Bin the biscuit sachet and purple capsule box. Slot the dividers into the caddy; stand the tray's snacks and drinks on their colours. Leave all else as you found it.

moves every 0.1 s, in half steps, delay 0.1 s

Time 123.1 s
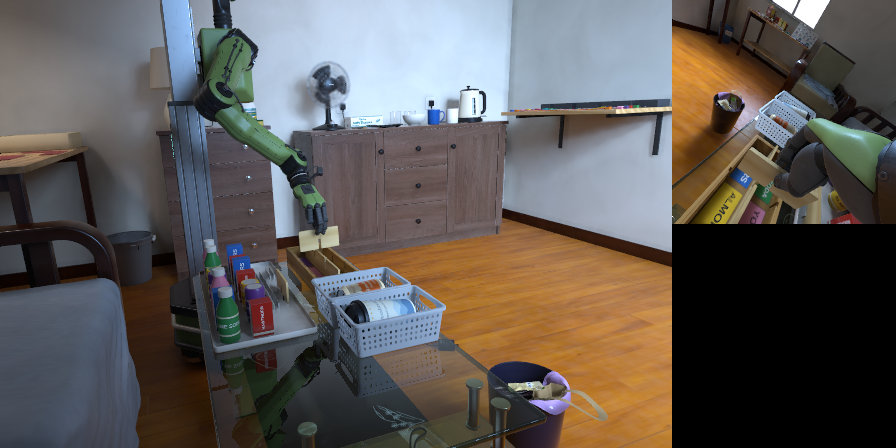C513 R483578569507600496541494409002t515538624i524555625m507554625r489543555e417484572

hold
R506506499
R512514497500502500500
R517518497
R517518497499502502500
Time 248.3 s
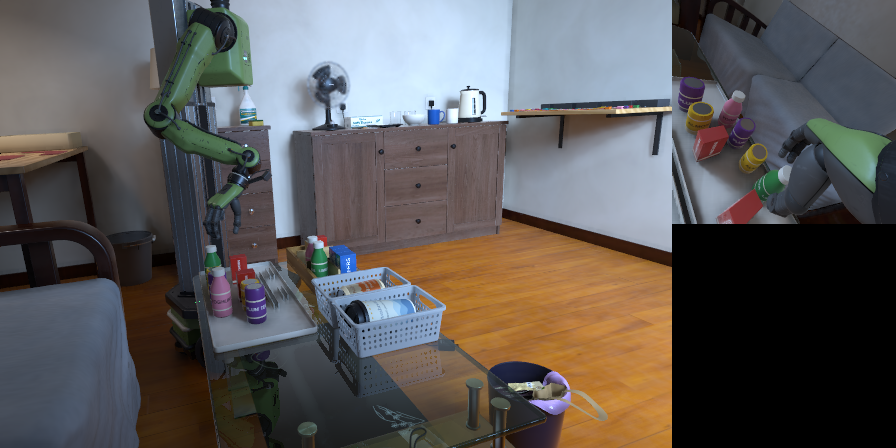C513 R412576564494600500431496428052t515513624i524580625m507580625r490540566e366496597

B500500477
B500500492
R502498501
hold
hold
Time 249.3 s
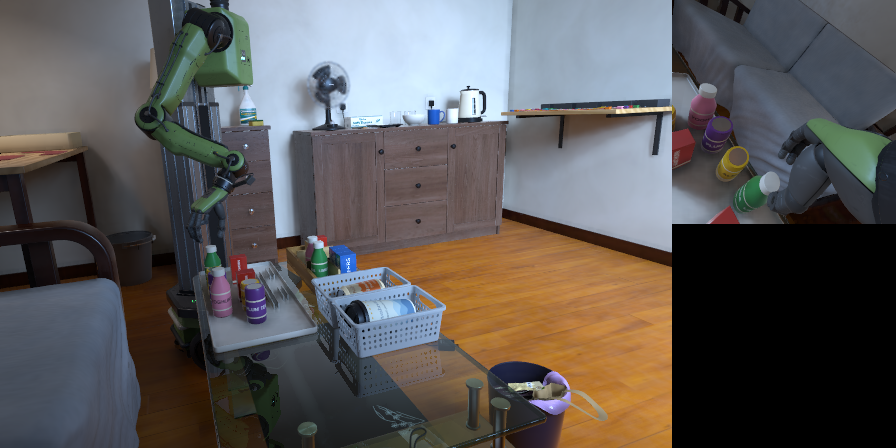C513 R405579563495600502426498433045t515517624i524577625m507577625r490540566e365498599

R500532500503502500500t501506499i500496499m500496499r500501498
R500524500503502500500t500501500i500499500m500499500r500501500
R500514500t500505500i500497500m500497500r500500499
Rt500498501i500501501m500501501r500500501
Ri500501500
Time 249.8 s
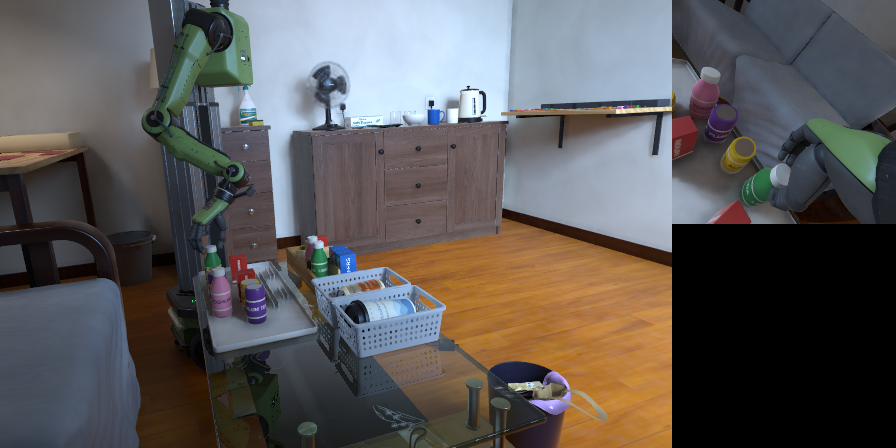C513 R406586563496600505425500434038t515521624i524574625m507574625r490541565e368500601

Rr500500501
Rt500505500i500495500m500495500
Ri500495500
Rt500506500i500495500m500494500
Rt500505500i500495500m500494500
Rt500505500i500495500m500494500
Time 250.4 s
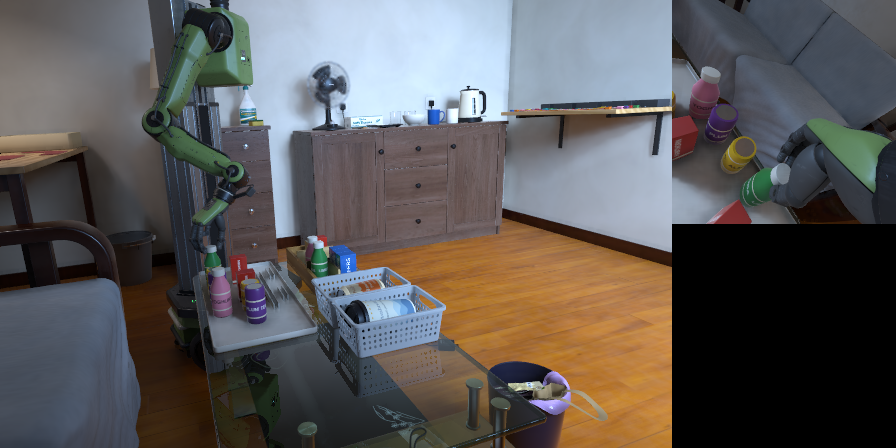C513 R406586563496600505425500434031t515524625i524570625m507570626r490540566e367500601

Rt500505500i500495500m500494500
Rt500500499i500495500m500499499
Ri500494500
Rt500507498i499499499m500496498
Rt501513498i499498499m499494499r500500498
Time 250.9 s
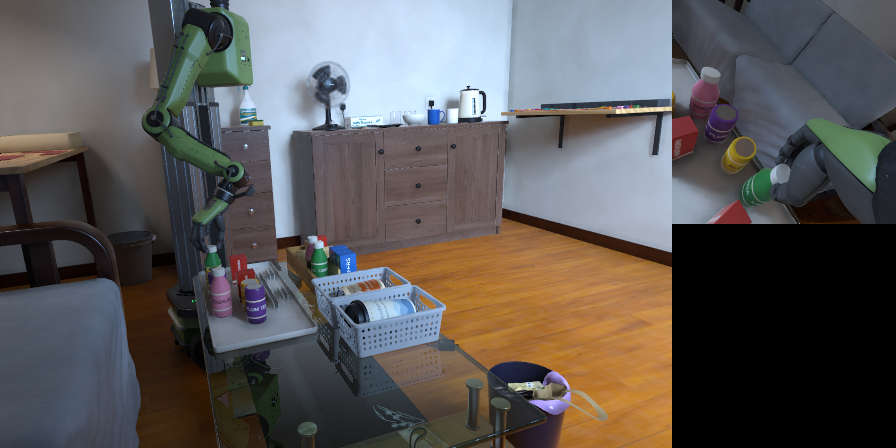C513 R406586563496600505425500434025t515524625i524563626m507566625r490540566e367500601

R500496500t501512498i499500499m499496499r500500497
R502486501499500502500i500497499m500495499
R502470504498498503500i500496499m500493498r500500497
R504448505494496501500t500509498r500500497
R505428506493494500500t500510498
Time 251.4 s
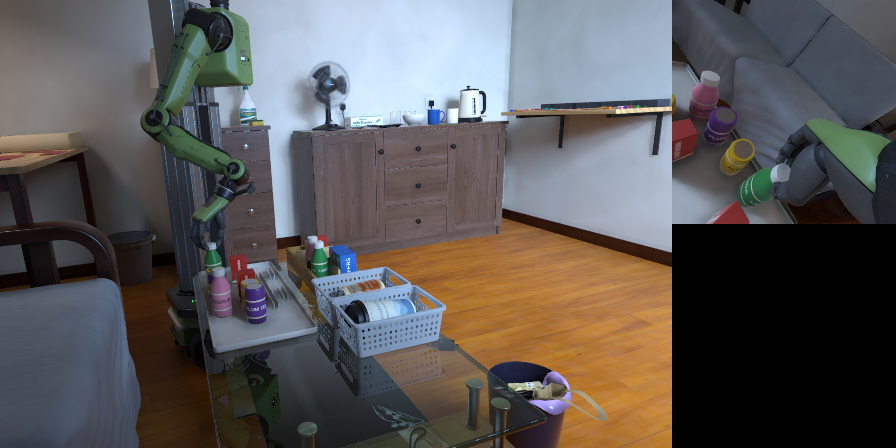C513 R406581563495600503426498433023t516527625i524565625m506566626r490541562e365498599

R516412505493488500500t500512497i499495499m500493497r500500497
R530406500493480500500t500513497m500492497
R544416490496474499500r500501497
R557430482500468500500
R565450478503464500500
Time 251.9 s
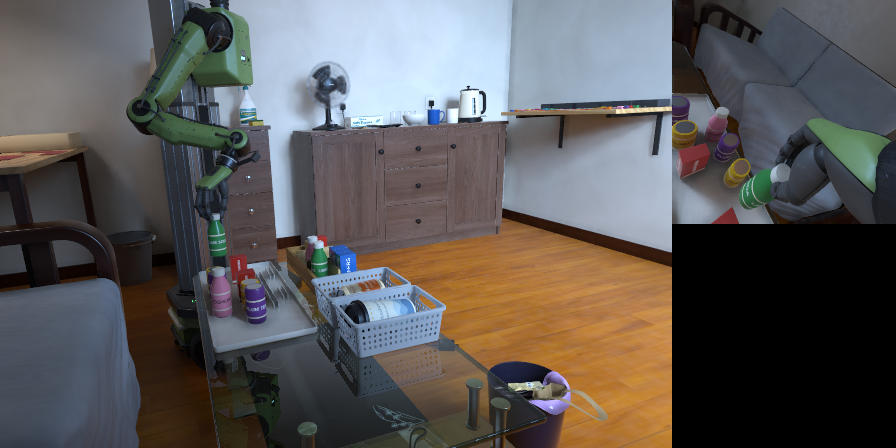C513 R414558562496600497438495421023t516527625i524564625m506565626r490541558e361491591

R568468478504464498500r500501499
R569480476506464499500
R569486476504464501500
R569492476504464501500
R571498477506464499500
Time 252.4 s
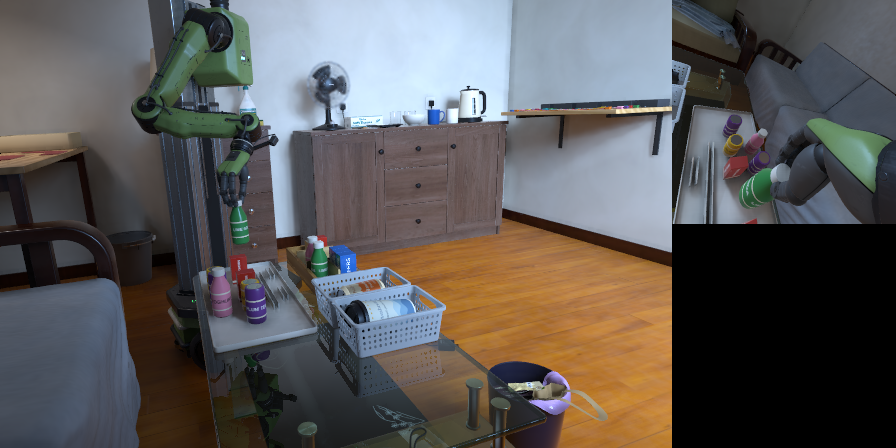C513 R432551556496600500469499405023t516527625i524564625m506565626r490542556e370492586

R573500479504466501500
R573498481503464500500
R573498484503464500500
R573498484502464501500
R572498486500464500500
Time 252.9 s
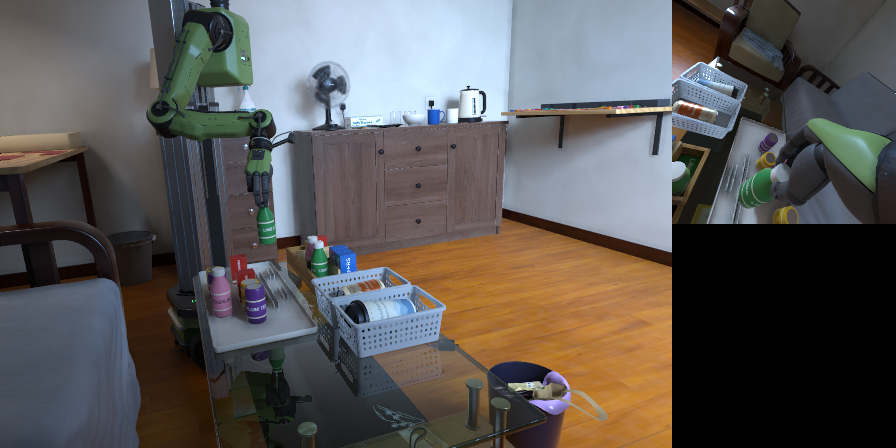C513 R450551551495600502499502400023t516527625i524564625m506565626r490542556e379495586

R573498489500464500500
R573498491500464500500
R574498494497464500500
R572500496497464500500
R572500496496464499500
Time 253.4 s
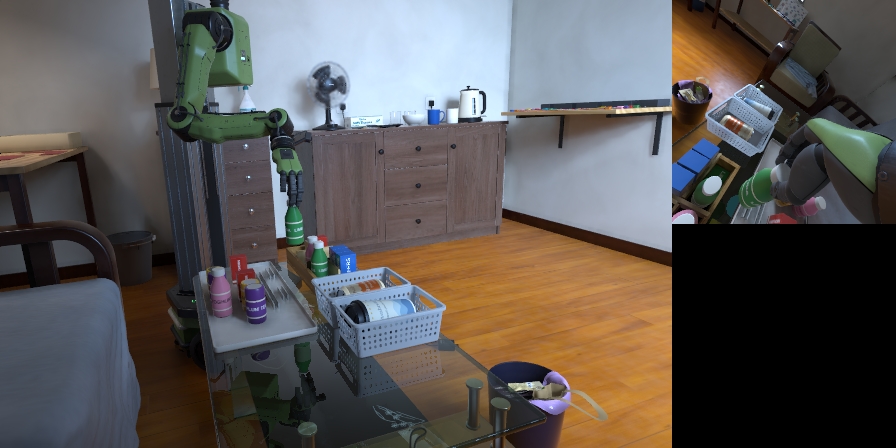C513 R472551547494600500536502407023t516527625i524564625m506565626r490542556e395499589

R570504499496466499500
R562510500496470499500
R542520501497478500500
R522526501500488500500m499491497r500501499
R507516500
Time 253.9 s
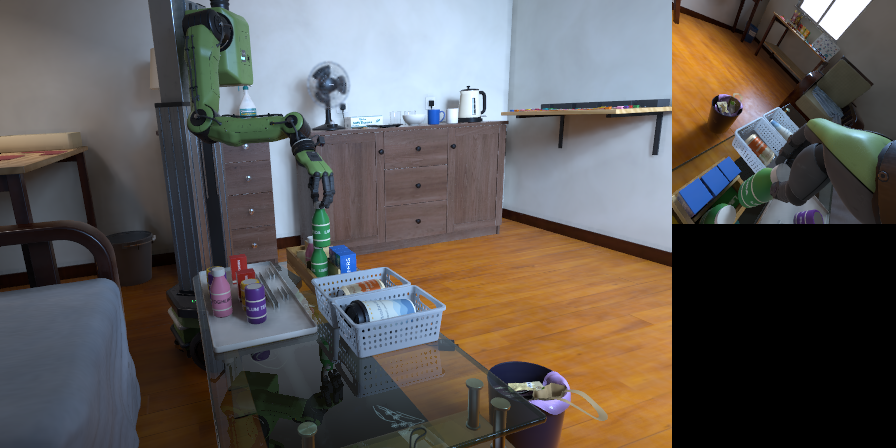C513 R487554546493600495558500419023t516527625i524564625m507565626r490542556e405501591

hold
hold
hold
hold
R498516499500496497500
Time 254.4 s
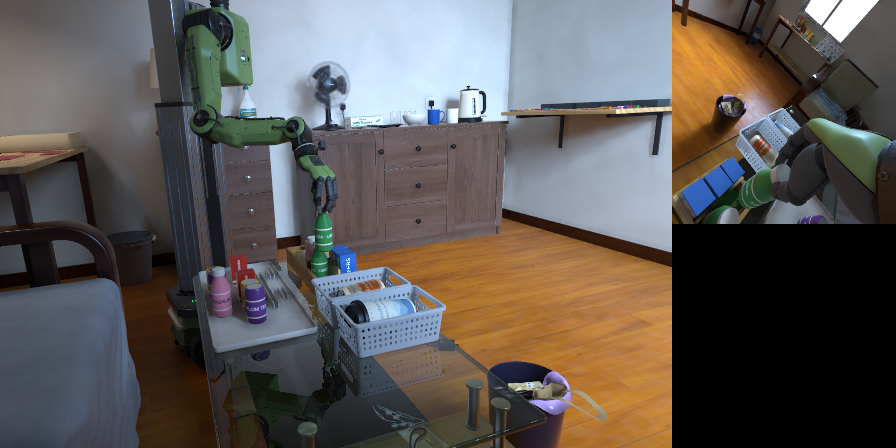C513 R488556546494600495560500420023t516527625i524564625m506565626r490543555e406501592

R496536499498492496500
R496554499500492497500
R498564499501490498500
R500570500500490500500
R500568500500490500500
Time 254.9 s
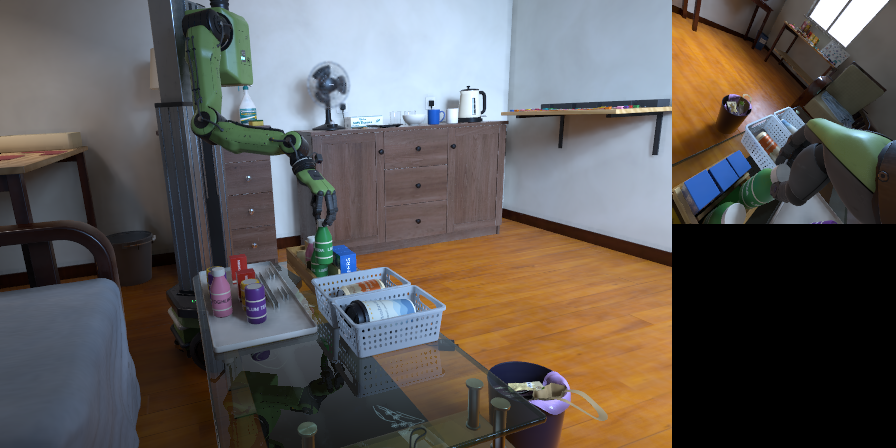C513 R488570546496600495565499424023t516527625i524564625m506565626r490543555e408502595

R501562498500492500500
R500554497500494500500
R500538500501496498500
R499522502
R500508500500498500500
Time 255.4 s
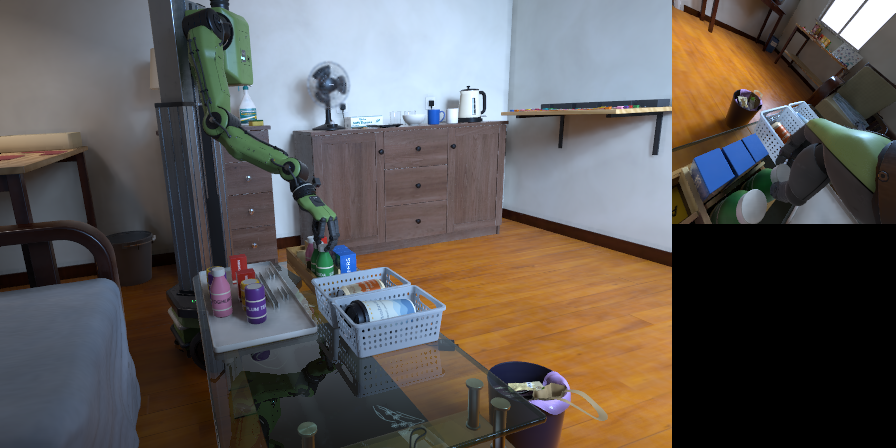C513 R488584546497600495570499428023t516527625i524564625m506565626r490543555e415502597

R497504500t499513497m500491496
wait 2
Rt499510498i499497499m500494498
R497506498t500503499i500499499m500498499
R498504499t500499500i500501500m500501500
R497498500t500498500i500503500m500502500
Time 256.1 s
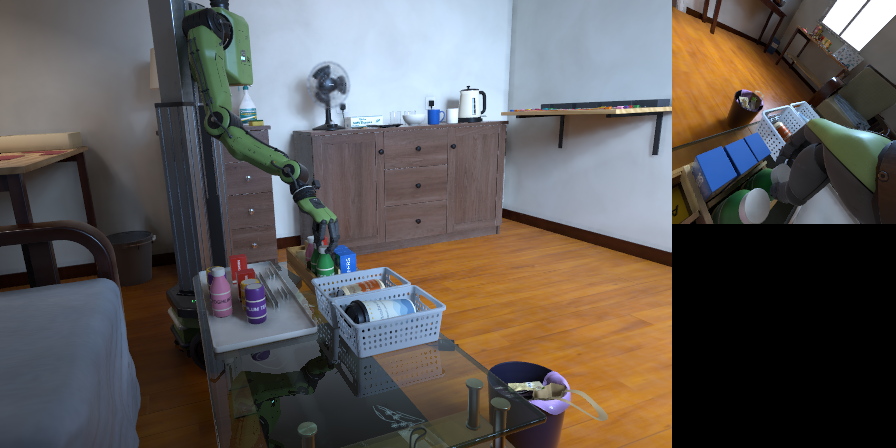C513 R488584546497600495570499429023t515526625i524564625m506565625r490543555e416502597

R498488499t500497500i500504500m500504500
R498476499499502502500t500496500i500505500m500504500
R496458499499504502500t500490499i500512500m500511500r500498504
R492446501499506502500t500487499i500515500m500515500r500497506
R483458500504516501500t500490500i500512500r500498508
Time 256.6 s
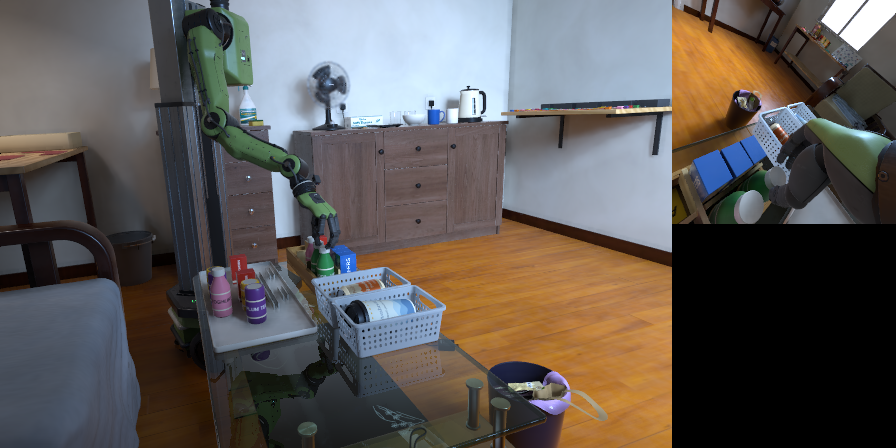C513 R488579546496600495569499428037t515520625i524571625m506572625r490543556e412502596

R471480499509524501500t500495500
R461498499510530503500r500500504
R458506499512534501500
R457510501512536501500r500500502
R456510503510536503500
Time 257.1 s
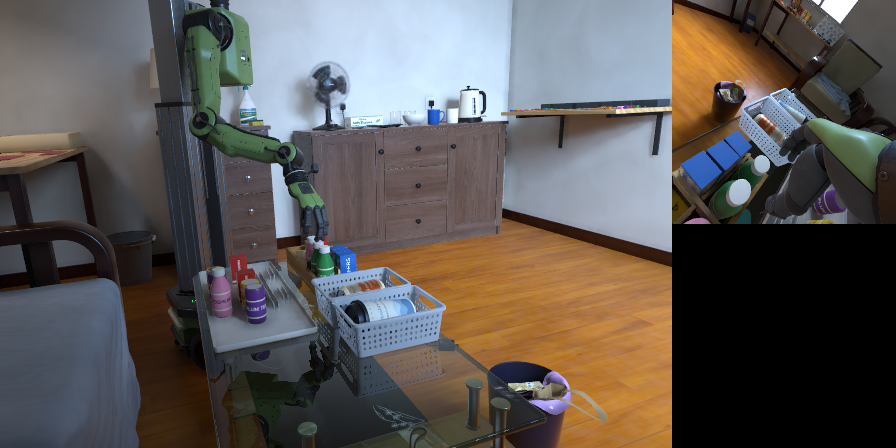C513 R478575546495600504548506412058t515510624i524583625m506584625r490540565e403502594

R455512504510536503500
R456510503509536501500
R456510505506536502500
R455510507506536502500
R457510508505536504500
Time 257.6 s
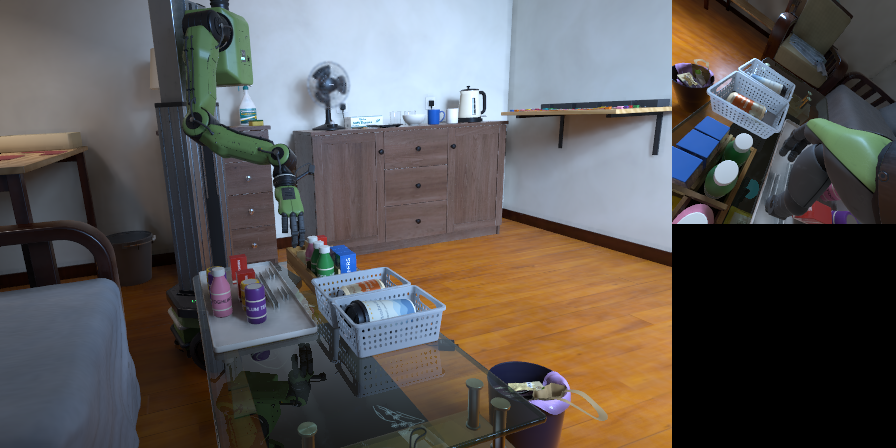C513 R466578548497599514515514402058t515510624i524583625m506584625r490541566e398502594

R459510509505536504500
R457510511503538502500
R457510511502538504500
R458512514502536504500
R459512515502536504500
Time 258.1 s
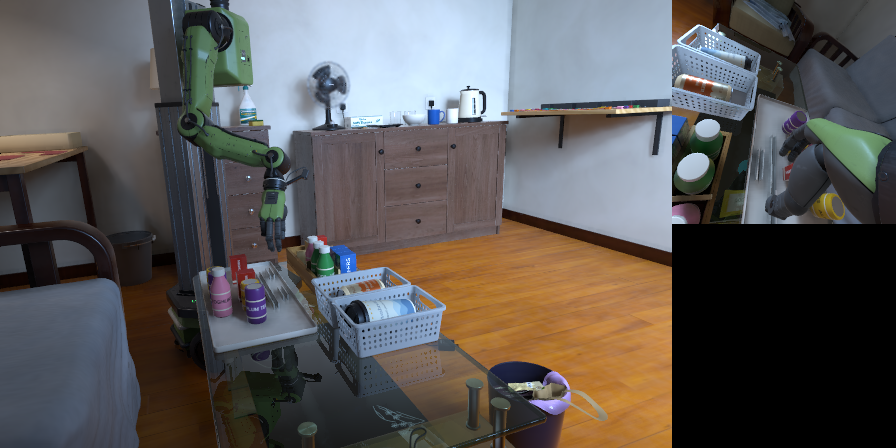C513 R455580551500598518480518404058t515510624i524583625m506584625r490541566e395503595

R458510517499536504500
R458510517499536504500
R457510518498538506500
R459510519496538505500
R460510521496536505500
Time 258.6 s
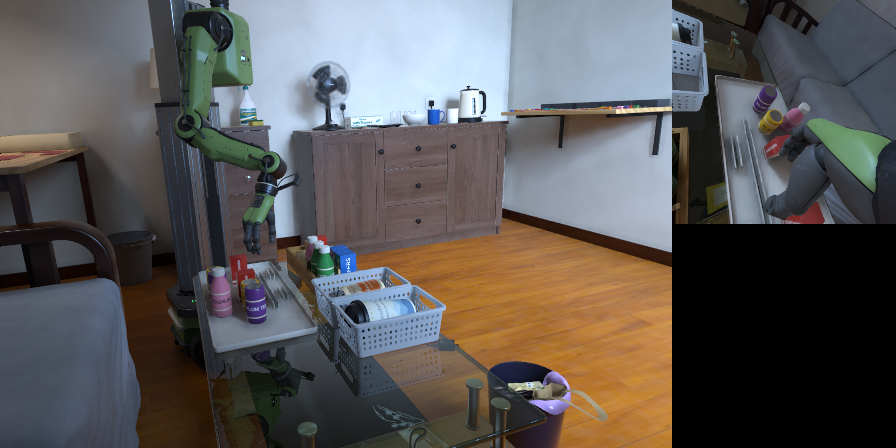C513 R443583555502599517447515417058t515510624i524583625m506584625r490541566e392504598

R459508522495536506500
R460508525495536506500
R461510526494536505500
R461510526492536507500
R460510528491534509500
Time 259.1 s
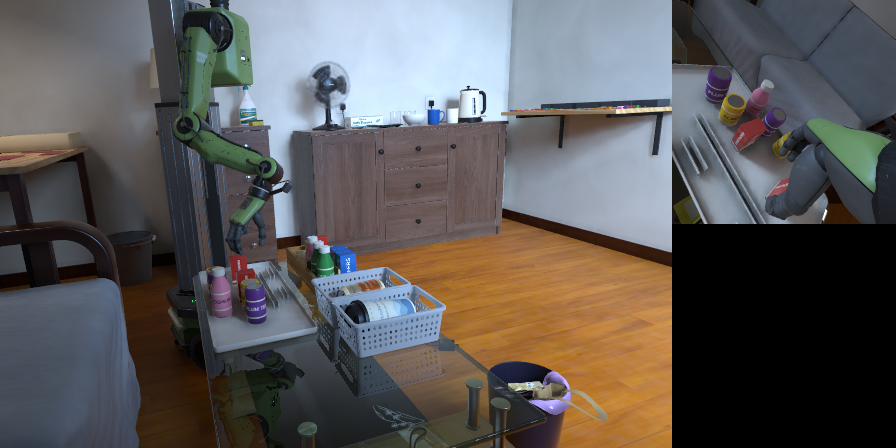C513 R433586561502599511423509437058t515510624i524583625m506584625r490541566e390505600

R463508527491532509500
R467506528492530507500
R476506522494524505500
R485504514495516504500
R492502507
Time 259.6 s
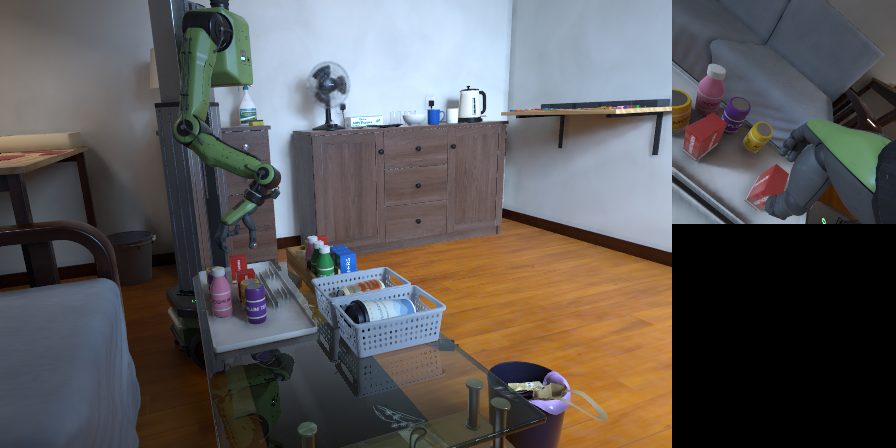C513 R424588568498600503407499462058t515510624i524583625m506584625r490541566e389507604

hold
hold
hold
R500510500502502501500
R497520500502504501500
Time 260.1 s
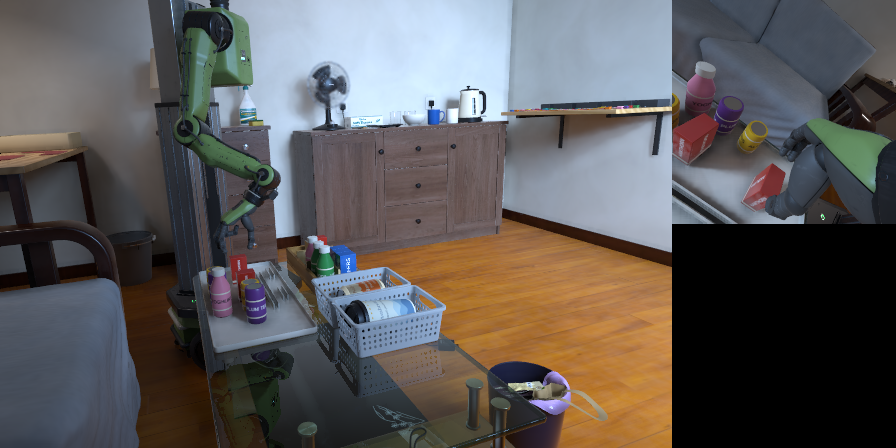C513 R423588569497600503407498464058t515510624i524583625m506584625r490541566e389507605

R499526502502504501500
R500526500503502500500
R500524500
R500520500
hold
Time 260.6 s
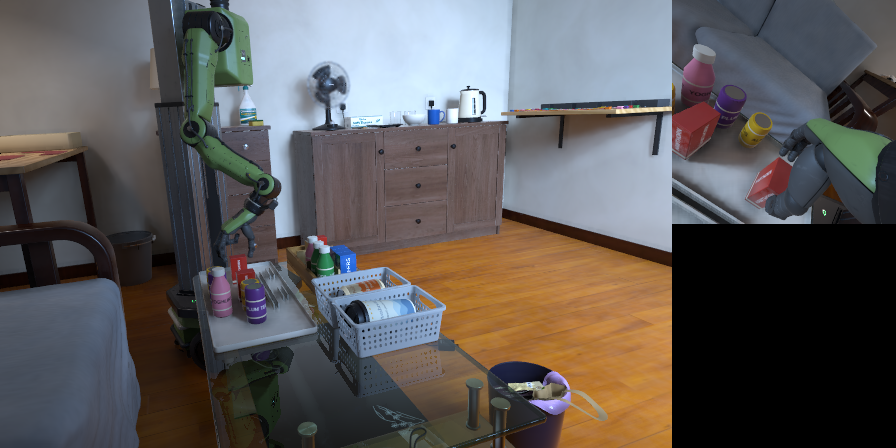C513 R422596569497600505406499466058t515510624i524583625m506584625r490541566e394507605

R500502500500500500500
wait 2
Rt500505500i500496500m501496500
Ri500495500m501495500
Rt500505500i500495500m500495500
Rt500504500i500495500m500495500
